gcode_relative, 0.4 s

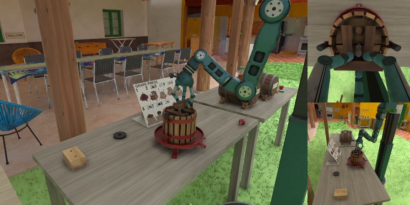R 410 134 253, 7 0 -100, -53 -85 -4, 32, tips 0 -22 152, 17 10 152, -27 15 153. Base. Camera -182 994 619, 64 -69 -34, -74 -68 -1

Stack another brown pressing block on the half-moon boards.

G91 G1 X1.4 Y0.5 Z-24.0 A-0.3 B2.2 C1.5 S17.1
